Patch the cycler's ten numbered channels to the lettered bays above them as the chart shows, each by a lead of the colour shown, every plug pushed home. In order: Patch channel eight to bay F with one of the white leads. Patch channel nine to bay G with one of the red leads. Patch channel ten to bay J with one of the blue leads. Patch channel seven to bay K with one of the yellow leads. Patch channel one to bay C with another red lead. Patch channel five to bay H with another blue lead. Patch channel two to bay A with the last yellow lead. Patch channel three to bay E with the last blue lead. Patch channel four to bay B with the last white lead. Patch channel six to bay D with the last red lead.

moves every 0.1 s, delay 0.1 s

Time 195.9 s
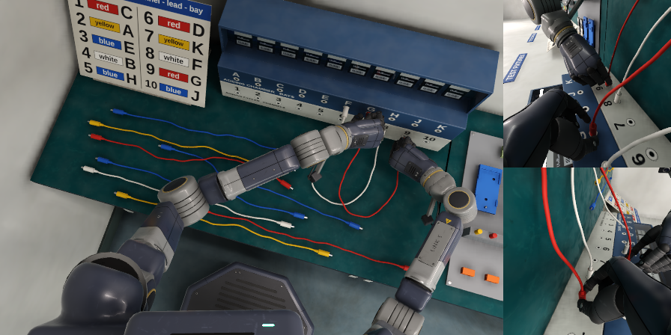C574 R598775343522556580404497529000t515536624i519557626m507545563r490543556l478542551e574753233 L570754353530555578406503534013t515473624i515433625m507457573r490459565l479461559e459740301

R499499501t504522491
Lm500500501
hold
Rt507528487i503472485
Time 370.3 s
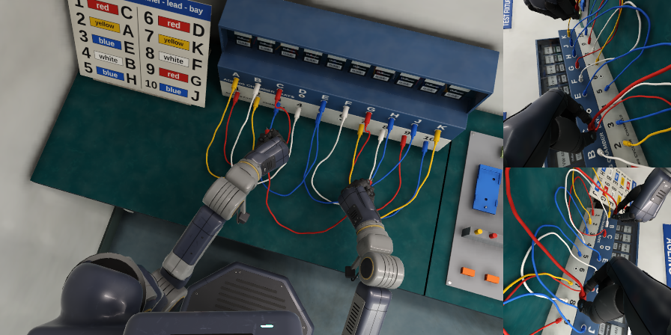C574 R564757312551556566422497563001t514535624i517557626m507545563r490543556l478542551e540759197 L509749343495556582400503492000t514464625i519442627m507455562r490457556l478459551e445762253

R486514518501482499500i501492497r500500501 L524500527500518500500e527493526
R487517523501483498500l501499501 L523501527500518500500t506481493
R490520531502485497500m500500501 L522503525500517499500
R494521538504488495500 L516507521500513500500
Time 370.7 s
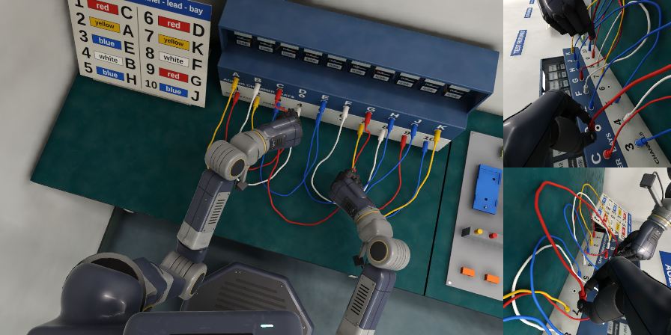C574 R558763321533555577409498541001t515535624i517558626m507545564r490543557l478541552e539761208 L522748355517556581402503519000t514464625i519442627m507455562r490457556l478459551e457759264

R498521543505494494500i501490497 L509510513
R500518544504498494500t501510497i501488496 L503510506t505482494i499519493
R498513541503500496500t502512497i502487496m500500499r500500499l500500499 L501508502t504487496i498514495l500499499
R497510535502500497500t501513496i502485494 L500507502t503490497i499512496m500500501
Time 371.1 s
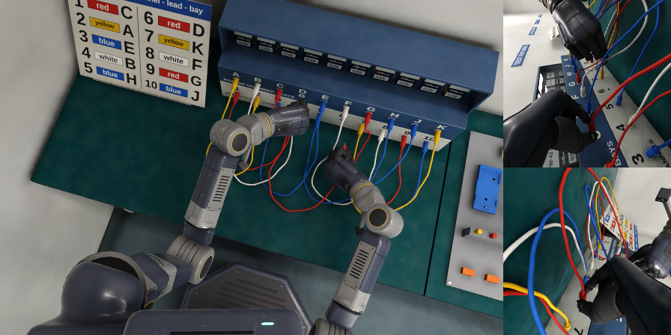C574 R557772340528548583405503530001t515535624i516558626m507545564r490543557l478541552e537762224 L527752362527556578405503530000t516464625i518442627m507455562r490457556l478459551e460757271

R496507528t502515495i503483494r500501499l500501499 L500505502t501489497i502511497l500500501
R496504520t502516494i502482493 L500503502t500489497r500501501
R498501510t502515495i502484494m500500499 Lt499488497m500500501l501501501
Rt501510497i501489496 L500499499
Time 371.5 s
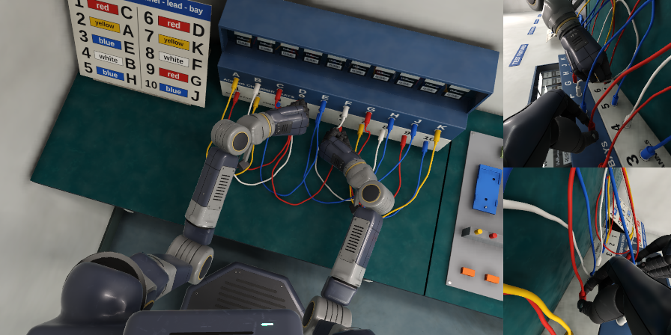C574 R555776353528546584405505530001t514535624i516557626m507545563r490543556l478542551e537760235 L527755363526556578405503530001t518464625i516442627m507455563r490457556l478458551e460757271

R500499499t501507498i501491497
Rm500500501l500499501
Rr500499501 L500499499
hold
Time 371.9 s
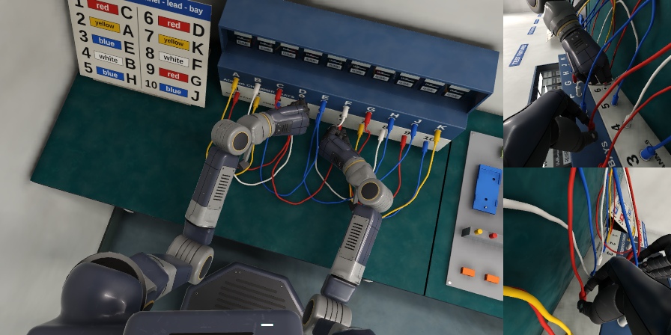C574 R555776354529546584405505530002t514534624i516557626m507545563r490543556l478542551e537760236 L527755363526556578405503530001t516464625i516441627m507455564r490458557l478459552e460757271

hold
hold
Lt499489496i502513496
hold
L500499500t499487495i502515495
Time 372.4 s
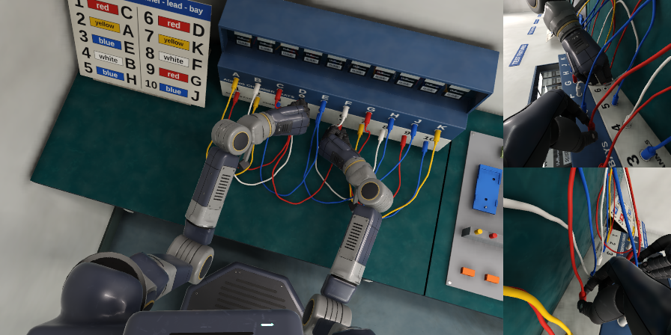C574 R555776354529546584405505530002t514534624i516557626m507545564r490542557l478541552e537760236 L527755363526556578405503530001t516464625i516442627m507455564r490458557l479459552e460757271

L502499502500501499500t500485495i502515495
L503499503t501485495m500500499r500499499
L502500503500500500500l500499499
L501500503
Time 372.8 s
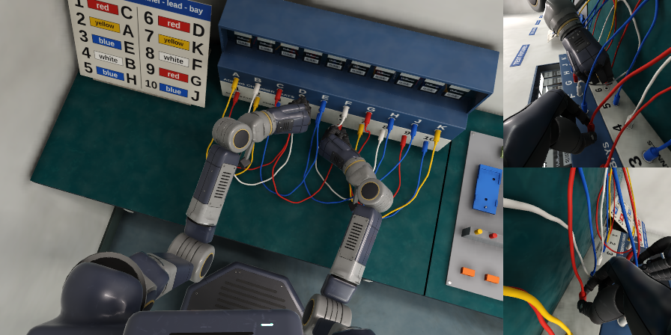C574 R555776354529546584405505530002t514534624i516557626m507545564r490542557l478541552e537760236 L528755364528556578405504531001t514464625i516442627m507455564r490457557l479459552e461757272

L500499502501501500500
L500499502501502500500
L500499503501502500500t502482494i503517494
L500499504501502499500t502480493i504520493
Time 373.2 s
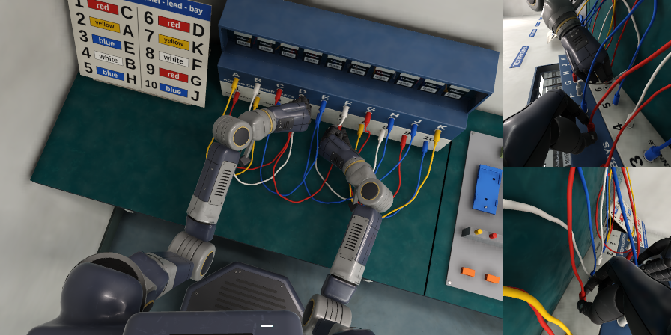C574 R555776354529546584405505530002t514534624i516557626m507545564r490542557l478541552e537760236 L529755365529556578405503533001t515464625i516442627m507455563r490457556l478458551e461756273

L499500504501502499500t502478491i504522491
Lt501475491i503524490
L500499502500501500500t501474489i502527488
hold
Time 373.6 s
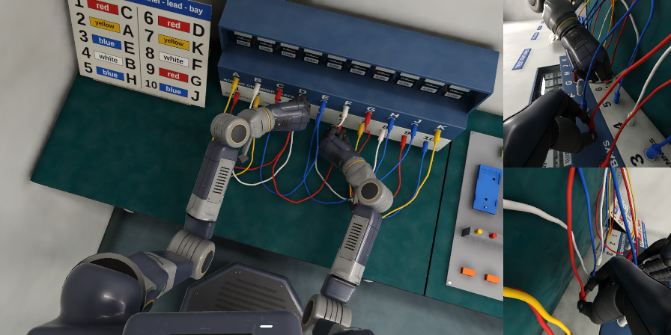C574 R555776354529546584405505530002t514534624i516557626m507545564r490542557l478541552e537760236 L529755366531555578406504535000t515463625i518442627m507455563r490457556l478458551e461756274

hold
hold
hold
L500500503t503471487i506530486
Lt503468485i506532484
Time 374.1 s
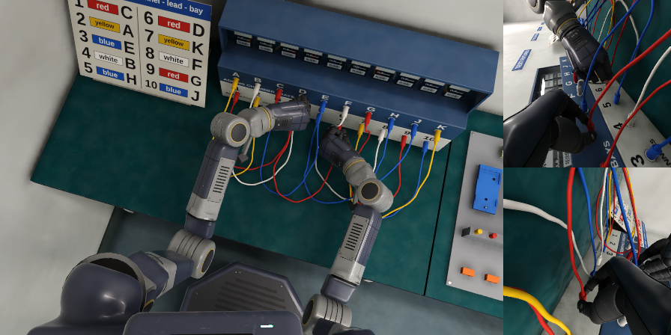C574 R555776354529546584405505530002t514534624i516557626m507545564r490542557l478541552e537760236 L529755366531555577407504535000t515464625i516442627m507455563r490457556l478458551e461756274

L500500504i506533483
hold
L500500504i506533483
L500499505
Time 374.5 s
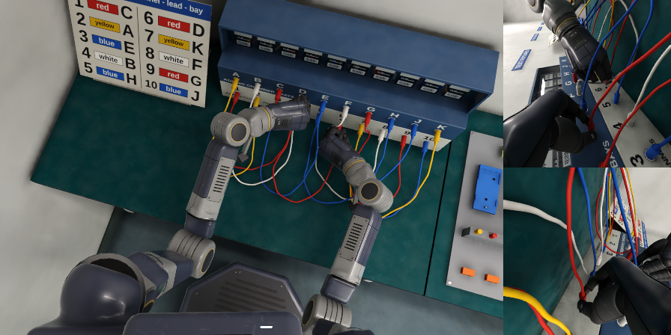C574 R555776354529546584405505530002t514534624i516557626m507545564r490542557l478541552e537760236 L529755366531555577407504535000t515463625i517442627m507455563r490457556l478458551e461756274

hold
hold
hold
L500500506t503466483i507536481
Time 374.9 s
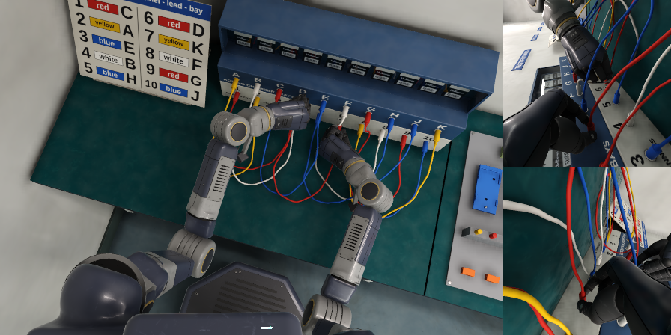C574 R555776354529546584405505530002t514534624i516557626m507545564r490542557l478541552e537760236 L529755366532555577407504536000t515463625i516442627m507455563r490457556l478458551e461756274

L500500507t503465483i507537480
L500499508
L500498509
L500499510
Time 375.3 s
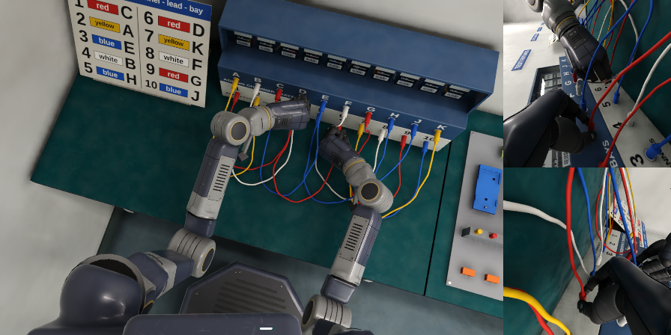C574 R555776354529546584405505530002t514534624i516557626m507545564r490542557l478541552e537760236 L529755366532555577407504536000t515463625i516442627m507455563r490457556l478458551e462755275

L499499508
L499499508
hold
L499499506
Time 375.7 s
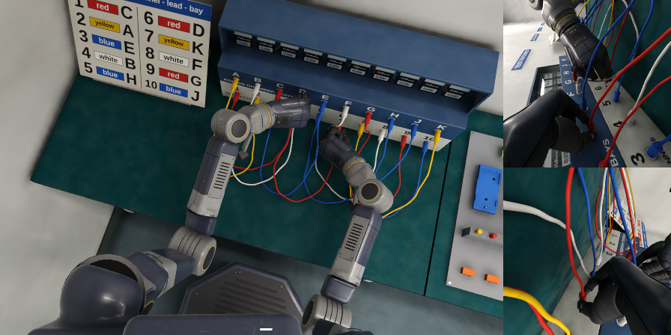C574 R555776353529546584405505530002t514534624i516557626m507545564r490542557l478541552e537760236 L529755367532556577407504536000t515463625i516442627m507455563r490457556l478458551e462755276

L499499504t504465483
L499499503
hold
hold
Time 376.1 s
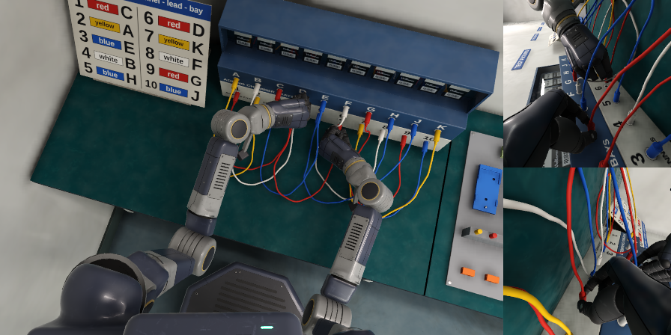C574 R556776354529546584405505530002t514534624i516557626m507545564r490542557l478541552e537760236 L529755367532555577407504536000t515463625i516442627m507455563r490457556l478458551e462755275

R499500501t502510497i502489496m500500501 L499499503t503473488i505529486
R499500503t502513496i502486495 L500499501t501490497i501511497
R500500504m500500499r500501499 L500499500t500501500i500499500
R501500504t502514496l501501499 L500499500t500502500i500498500
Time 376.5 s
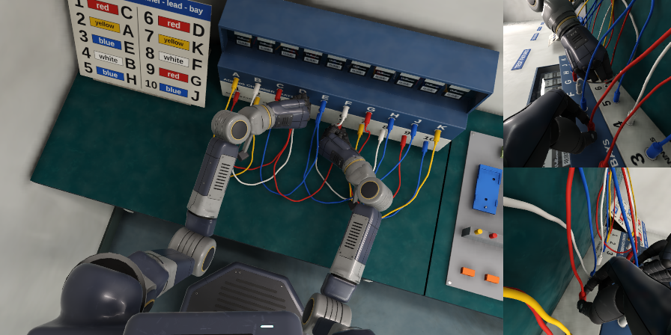C574 R555776355529546584405505530001t514534624i516557626m507545564r490542557l478541552e537760237 L529755367531555577407504535001t515464625i516442627m507455563r490457556l478458551e462755275

R501499503 L500499499t500503500i500497500
R501497502 Lt500504500i500496500
R500496502t502516495i503483494 L499498498t500510499i499491498m500502503r500502503l500502503
R501496502t502519493i503481492 L499498497t500507499i499494498m500501503r500501503l500501503
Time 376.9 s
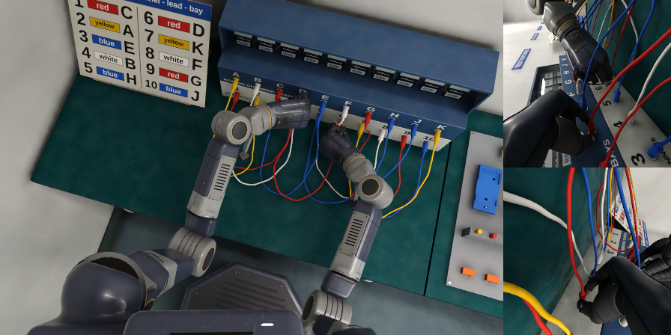C574 R556776356529546584405505530001t515534624i516557626m507545563r490543556l479542551e537759238 L529755367531555578406504535007t515468625i516438627m507455563r490457556l478458551e462755275

R501496503t502521492i504478491 Lt500504500m499501507r500502507l501502506
Rt503524491i505476489 L499499498i499500500m499501507r500501504l500501503
R502497503t503527489i505474487 Lt500499500i500501500m500500506
Rt503528488i505473486 Lm500500505r500500502l500500502
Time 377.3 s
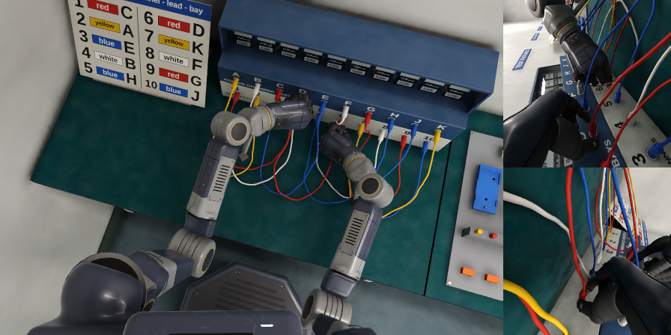C574 R556775356528546584405505530001t515535624i516556626m507545563r490543556l479542551e537759239 L529754366531555578406504535014t515474625i515432625m506457571r490459562l478460556e461756274

Lm500500502
Ri505473487 Lm500500502
Rt503531486i505470484 Lr500500502l500500502
Rt504533484i506468482 Lm500499501
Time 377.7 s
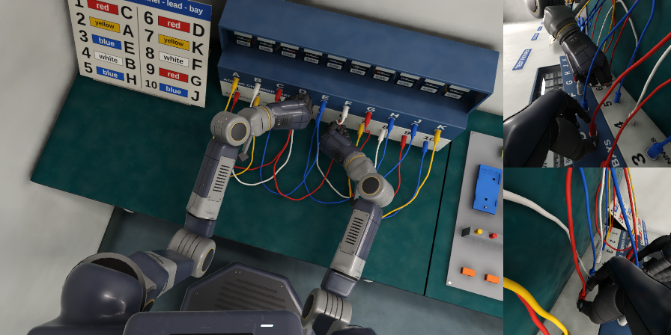C574 R556775356528546584405505529000t515535624i516556626m507545563r490543556l479542551e537759239 L529754366531555578406504535013t515473624i515433625m506457574r490459564l478460558e461756274

R502498503i507467482
R503498504t504533484 Lr500501501l501501501
R504497505
R504497506t504533484
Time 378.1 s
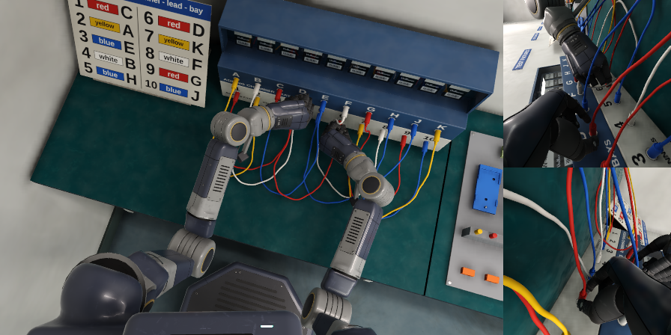C574 R556775357528546584405505529000t515536624i516556626m507545563r490543556l479542551e537759239 L529754366531555578406504535013t515473624i515433625m506456574r490460566l479461560e461756274

R505497507
R506497508
R506497509
R506497509
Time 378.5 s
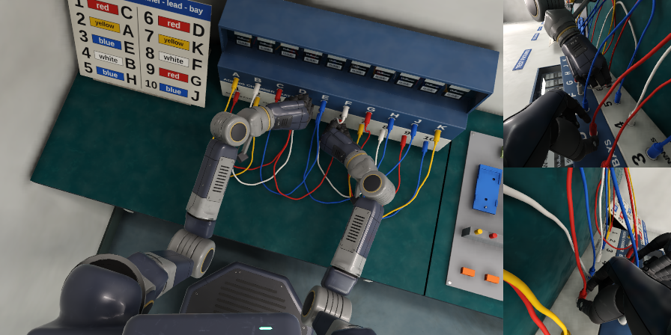C574 R556775358528546584404505529000t516536624i516556626m507545563r490543556l479542551e537759241 L529754366531555578406504535013t515473624i515433625m506456574r490460566l479461560e461756274

hold
R504497504
R503497502
hold
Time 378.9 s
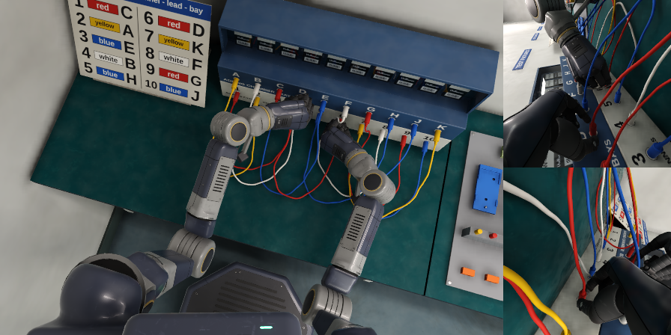C574 R557775358528546584404505529000t516536624i516556626m507545563r490543556l479542551e537758241 L529754366531555578406504535013t515473624i515433625m506456574r490460566l479461560e461756274

hold
R503497502
hold
R503497502501501500500t503532485r499500500
R501498501t502524490i505476488m500500502r499499502l500499501
R500499500t500506497i501495496m500500504r500496504l501497504
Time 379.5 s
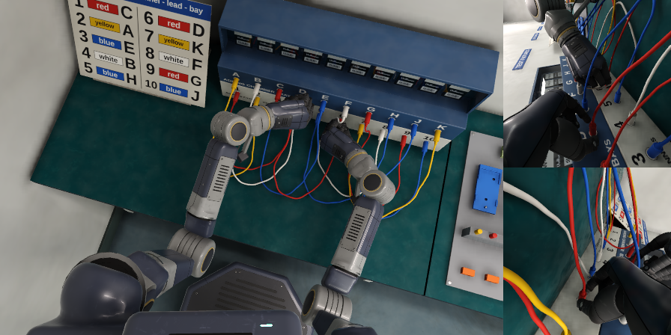C574 R556775358528546584404505529000t516536624i516556626m507545563r490543556l479542551e537759241 L529754366531555578406504535013t515473624i515433625m506456574r490460566l479461560e461756274

R500498499t499493500i499508499m500498508r500498508l501498507 L500499498
R499498497t500492501i499510500m499499509r500499507l500499505
R498496494t500491501i499510501r500500505l500499504 L499497497
R497495490t500495501i499506501m500500502l500500504 L498495495
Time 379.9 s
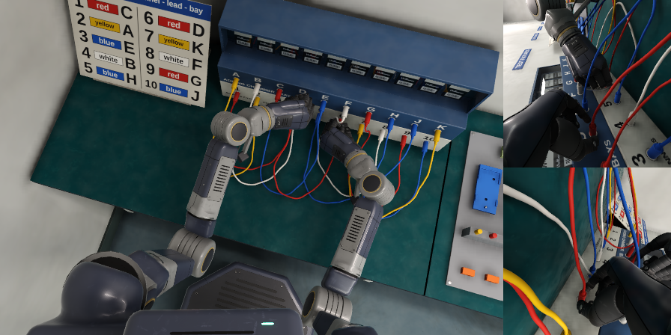C574 R557775358529545584405505530006t515531624i515562625m507543570r490540563l479539556e537759240 L529754366531555577406504535013t515473624i515433625m506456574r490460566l479461560e461756274

R495492483t500499500i500501500m500500502r500500502l500500504 L498494492
R494487476499500501500m500500501r500500501l500500504 L497492490
R495482470498500502500l500500501 L497490489
R496476467497500504500l500500499 L496488489
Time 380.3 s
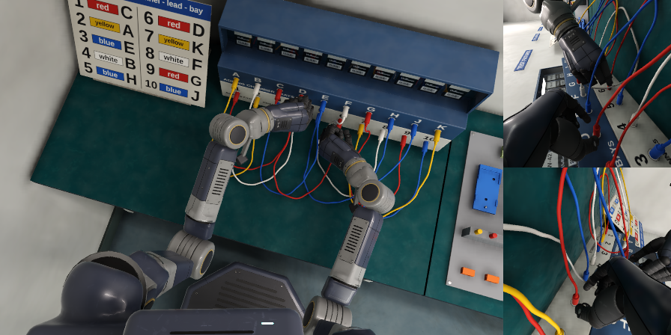C574 R555771351529546584405504530013t515527625i515567625m506543574r490540566l479539561e537761233 L528752363531555578406504535013t515473624i515433625m506456574r490460566l479461560e461756273

R499470466496500505500 L492488489499499500500
R503467467495501505500 L485488488499498501500
R506470470496503505500 L473489485500496501500
R507473474498505503500 L462490482500495500500
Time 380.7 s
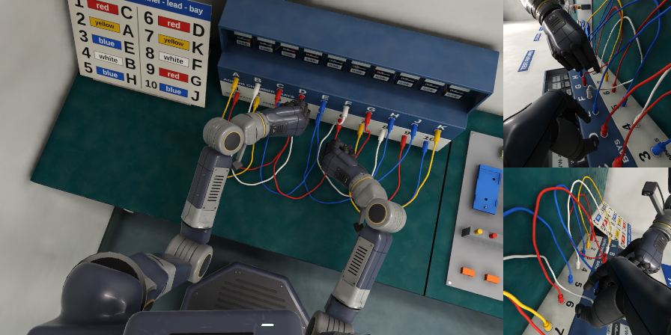C574 R554759336526552581405500530013t515527625i515567625m506543574r490540566l479539560e538762226 L524747359530556578406503534013t515473624i515433625m506456574r490460566l479461560e459757271

R508476477498505502500 L457491481500494500500
R508479479499505502500 L456491481500494500500
R508481481499505501500 L456492482499494500500
R507482482499505500500 L456493483499494500500
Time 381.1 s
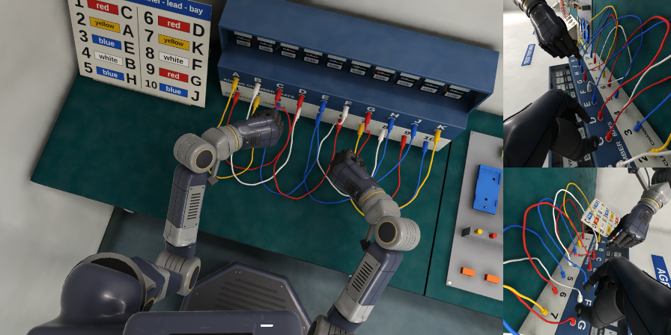C574 R557749326529555578407497537013t515527625i515567625m506543574r490540566l479539560e538762224 L506743351523555580403503526013t515473624i515433625m506456574r490460566l479461560e452760263

R507484484500505500500 L458494483500494500500
R506486486500504500500 L461494484500494500500
R505488488500504500500 L467495486500495500500
R505491491500503500500 L474496489500497500500
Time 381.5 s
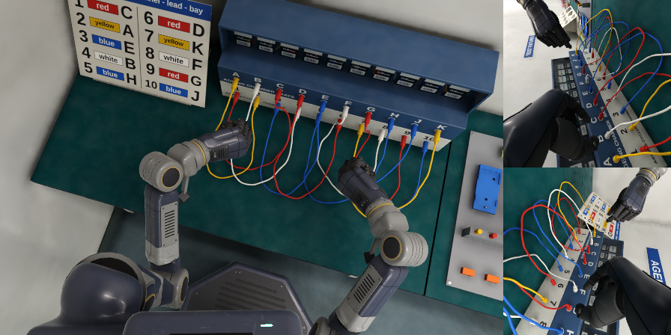C574 R560742319535556575410497544013t515527625i515567625m506543574r490540566l479539560e538762223 L487740345516556582402504517013t515473624i515433625m506456574r490460566l479461560e446762256

R503495494 L485498494500498501500
R501498498500501500500 L495499498
hold
hold
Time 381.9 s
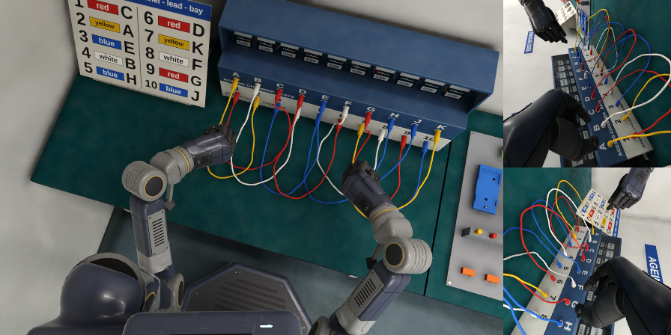C574 R561739316537556574412497547013t515527625i515567625m506543574r490540566l479539560e538762223 L480739342513556582401503514013t515473624i515433625m506456574r490460566l479461560e444762253

hold
hold
hold
hold
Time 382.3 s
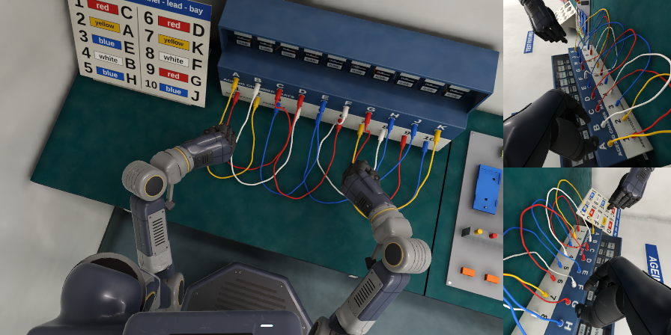C574 R561739316537556574412497547013t515527625i515567625m506543574r490540566l479539560e538762223 L480739342513556582401503514013t515473624i515433625m506456574r490460566l479461560e444762253

hold
hold
hold
hold
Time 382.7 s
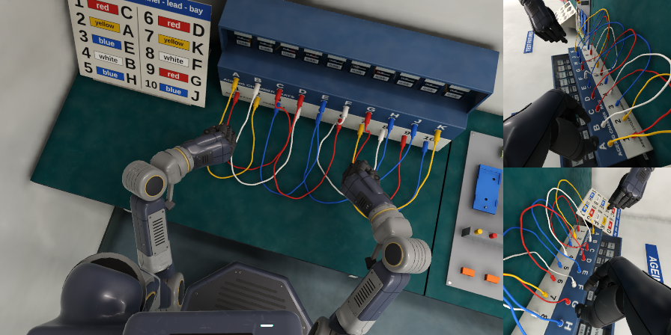C574 R561739316537556574412497547013t515527625i515567625m506543574r490540566l479539560e538762223 L480739342513556582401503514013t515473624i515433625m506456574r490460566l479461560e444762253

done
